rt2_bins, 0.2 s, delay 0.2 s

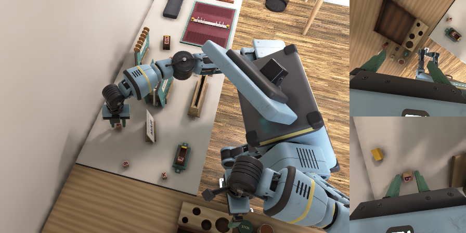R 691 -98 28, 0 0 -100, -100 0 0, 38. L 323 380 336, 0 0 -100, 0 -100 0, 110. Base. Camera 539 675 1238, -7 -55 -83, -100 5 5

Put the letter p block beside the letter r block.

0 128 128 128 128 128 128 255 128 128 128 128 128 128 0 128 128 128
